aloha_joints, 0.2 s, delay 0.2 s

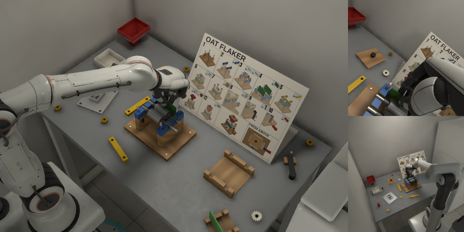R joints 11 -10 121 6 37 -34, 567 -43 992, 2 0 -100, 100 4 2, 0, tips 21 56 177, 33 77 178, 9 76 178, -15 61 80, -31 59 72. Torso joints 418. Base. Camera -110 -724 2101, 45 43 -78, 67 -74 -2
[0.190, -0.168, 2.111, 0.109, 0.652, -0.587, 0.00, 0.021, 0.056, 0.177, 0.033, 0.077, 0.178, 0.009, 0.076, 0.178, -0.015, 0.061, 0.080, -0.031, 0.059, 0.072, 0.418, 0.000, 0.000, 0.000]

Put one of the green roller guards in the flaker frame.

[0.190, -0.160, 2.117, 0.118, 0.639, -0.590, 0.00, 0.022, 0.074, 0.170, 0.032, 0.069, 0.175, 0.008, 0.067, 0.174, -0.015, 0.061, 0.079, -0.031, 0.059, 0.072, 0.418, 0.000, 0.000, 0.000]
